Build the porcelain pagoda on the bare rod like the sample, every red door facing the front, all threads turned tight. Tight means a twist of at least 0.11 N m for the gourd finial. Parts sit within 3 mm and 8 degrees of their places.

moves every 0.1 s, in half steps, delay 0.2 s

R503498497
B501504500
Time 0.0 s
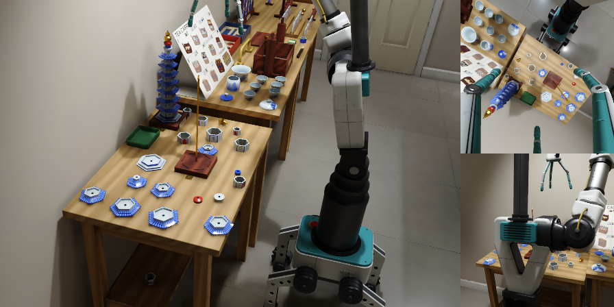C533 R499626630500600500475500403175t500404700i583548700m417548700e567582681

B502514500
B505527500
B507541500
B509551500
B510558501
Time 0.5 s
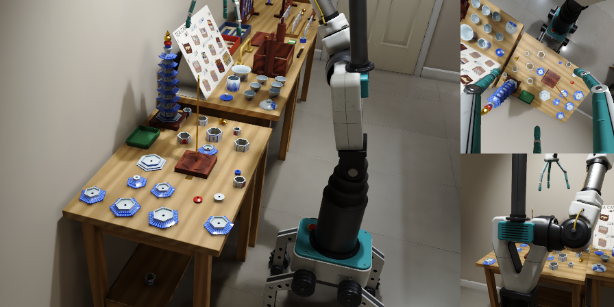C533 R495626622500600499475499403175t500404700i583548700m417548700e562582670

B511560501
B511559500
B510555500
B509549501
B507540501
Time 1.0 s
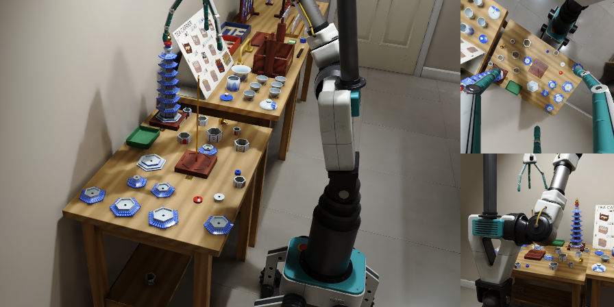C533 R481626589500600500475500403175t500404700i583548700m417548700e549582641

R504498507 B505528500
B503515500
hold
hold
hold
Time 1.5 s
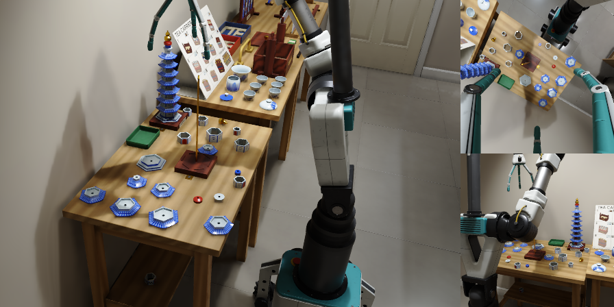C533 R475626577500600500475500403175t500404700i583548700m417548700e544582631

hold
hold
hold
hold
hold
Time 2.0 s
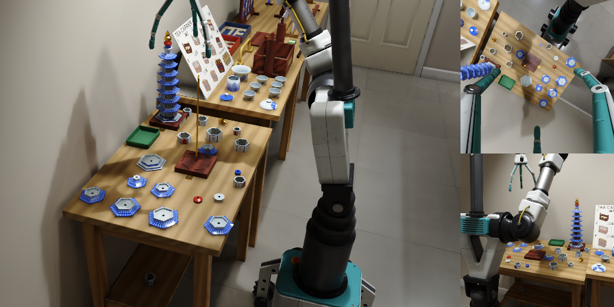C533 R475626578500600500475500403175t500404700i583548700m417548700e543582630

hold
hold
hold
R500498494500498500500
R500500492499496501500
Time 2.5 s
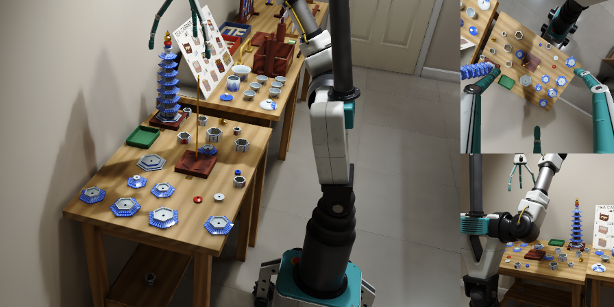C533 R475626578500600500475500403175t500404700i583548700m417548700e543582630

R499502484497492503500
R498504480493488504500e498502504
R496506473491482505500e498502504
R494506467490478507500e501502504
R494506462487474507500e498502504
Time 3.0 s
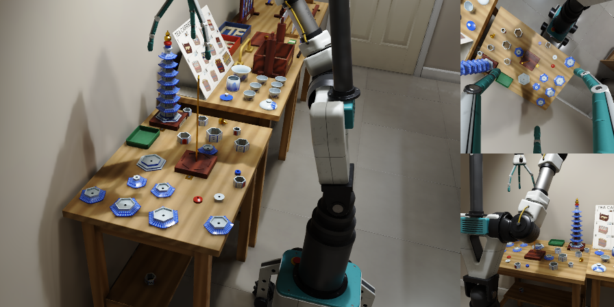C533 R474627576498600497481496402175t500404700i583548700m417548700e543582630

R491508456486472508500e500502506
R491508450483468511500e500504508
R490508443483464514500e500504508
R490508438480462517500e501504510
R490506432478458518500e501504510
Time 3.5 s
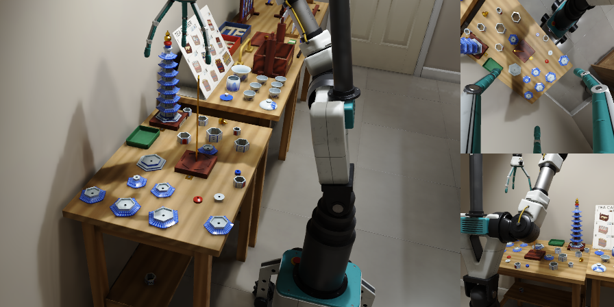C533 R472629566494599486502486401175t500404700i583548700m417548700e544582631

R492504428476456521500e501504513
R490502423474454522500e501504513
R492500419473454526500e503504514
R490496415473454529500e503506514
R490492415471454533500e504506516
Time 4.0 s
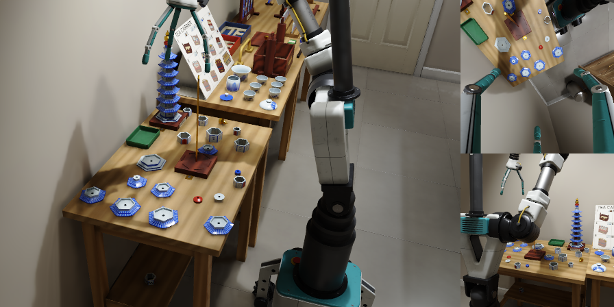C533 R469630551487594467535473410175t500404700i583548700m417548700e545582632

R490488415469454538500e504506516
R490484415471456542500e505506517
R489480416471458545500e505506517
R485480420473460550500e505504517
R480484430479462556500e505504517
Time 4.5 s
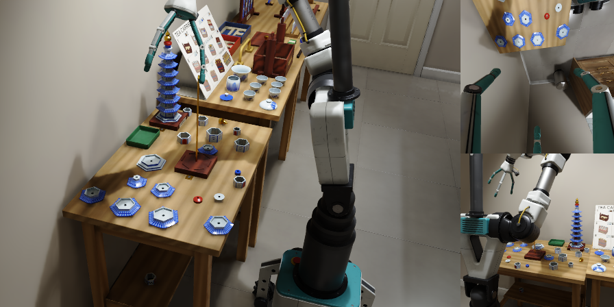C533 R466627530478578442571473436175t500404700i583548700m417548700e546582634

R477494444490464568500e507504519
R474514464510462585500e512502519
R475530480529458600500e515498516
R482538493544456607500e518496513
R492536494553452610500e518494510
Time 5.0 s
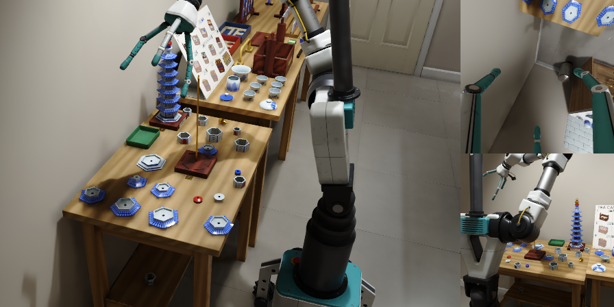C533 R459627522460564434589512457175t500404700i583548700m417548700e549582636

R503524486554446614500e518496510
R516504473549442611500e517498512
R526480461536444601500e511502514
R531460457522452590500e505506517
R526448461511464578500
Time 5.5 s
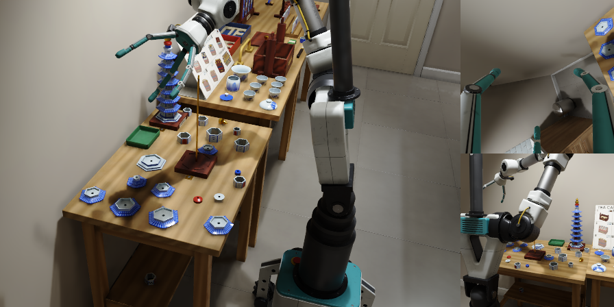C533 R458629518440546434558581503175t500404700i583548700m417548700e553580638

R519440471506474572500e497514523
R513434482503482569500e494518525
R506430494504490571500e492520527
R498432507506500572500e492518524
R494436517508510575500e493514518
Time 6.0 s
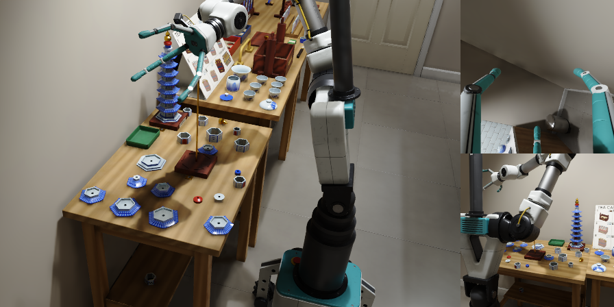C533 R462616512437518425508598517175t500404700i583548700m417548700e554581641

R492450521511518575500e489510505
R495470518514524575500e485500484
R506494506517528572500e481488457
R519510493523530570500e480478433
R522514485533534563500e482474426
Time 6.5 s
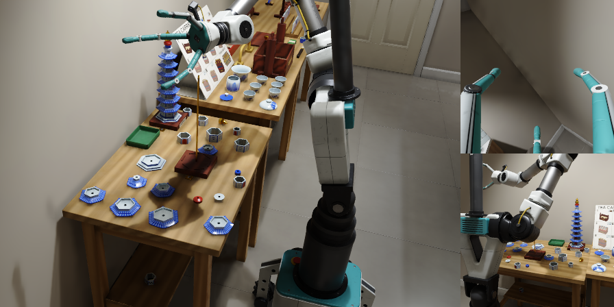C533 R460605517426486434457586529175t500404700i583548700m417548700e552581639

R515512483544536552500e489478436
R505510485553538538500e495482455
R497510486559536524500e501488469
R497514486562532515500e505490479
R500520483566528511500e505492482
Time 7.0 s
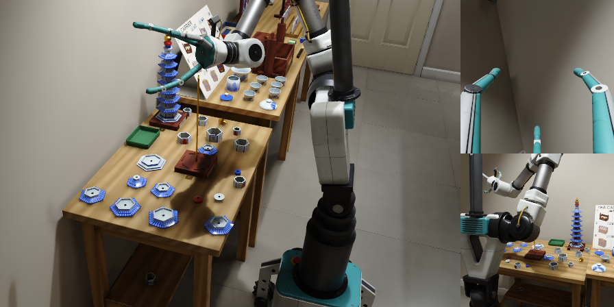C533 R461607515418481446446557561175t500404700i583548700m417548700e551577627

R505526482568524507500e505492482
R506528486566522503500e505494485
R503524497561522497500e502494487
R493512518543528490500e497498494
R479496545516538479500e491504503
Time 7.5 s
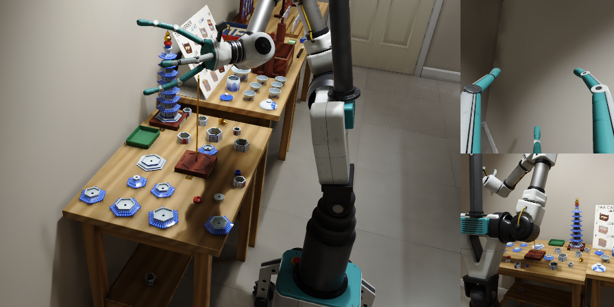C533 R460614514409502459460518590175t500404700i583548700m417548700e552575623

R469488571489548471500e488510511
R465488594472556465500e484514518
R474498606464560462500e484516521
R488510609464560460500e483516522
R505526606467558457500e484516521
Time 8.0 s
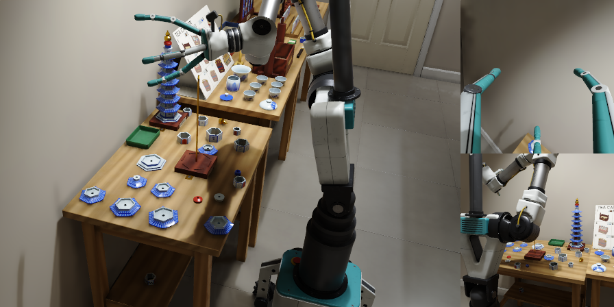C533 R454614530403518486492530595175t500404700i583548700m417548700e550576624

R521538599471556453500e483516519
R538548591476554451500e484516518
R553552582480550450500e484516518
R566554572483544447500e485518519
R572552558479540446500e484520524
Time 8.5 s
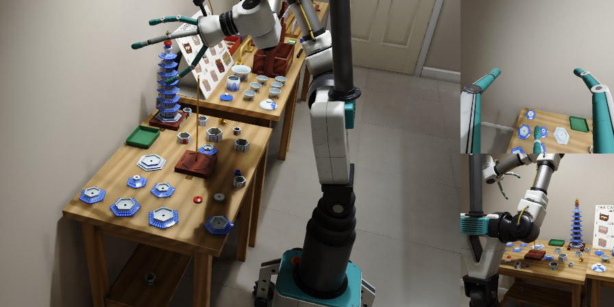C533 R460625555416552518543543579175t500404700i583548700m417548700e547579629

R574548543469540444500e481524529
R566538523450542445500
R552526500428548445500
R534508478409554446500
R516484465399560447500
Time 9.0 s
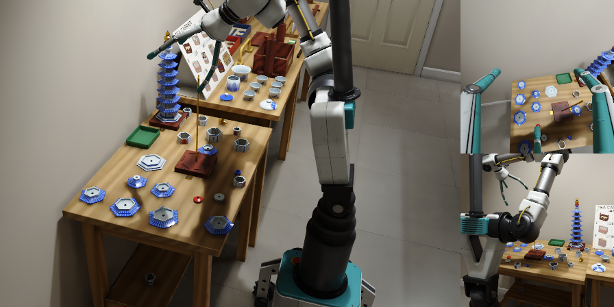C533 R475635561444581517575541552175t500404700i583548700m417548700e544584635

R502464462402560447500
R495452466419552450500
R491454476446532458500
R489466486475510468500e476512490
R490480493500488477500e475500468
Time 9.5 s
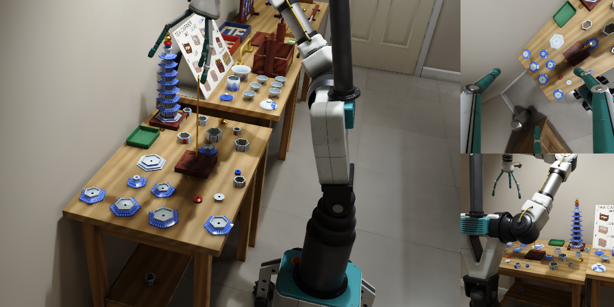C533 R477630553475594476597525496175t500404700i583548700m417548700e539593644

R496492498516474485500e476492454
R500498503526468489500e477490450
R501500504528466492500
R504500504527468494500e483490453
R504500504524470493500
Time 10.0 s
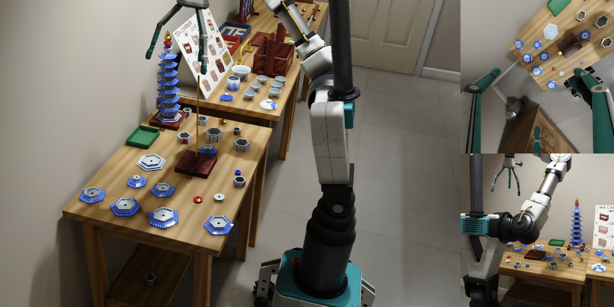C533 R477629554491598483598511514175t500404700i583548700m417548700e535591635

R506500506521474493500e489492463
R504498504519476493500e491494467
R506496503516480496500
R506496500513482496500
R506496500510486496500
